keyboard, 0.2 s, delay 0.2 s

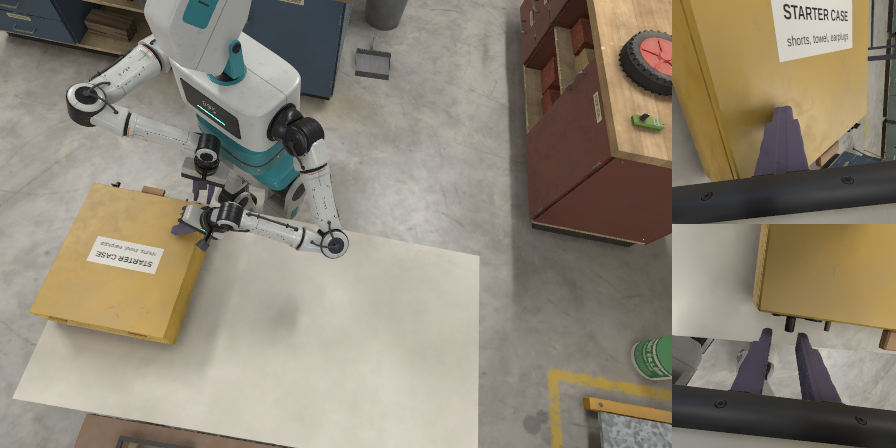R -305 1225 633, -22 97 -11, -97 -20 15, 30. L -357 1183 497, -71 69 11, -68 -72 11, 0. Base. Camera 1330, 10 90 41, 99 -11 0

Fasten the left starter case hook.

R> a1 f1 s1
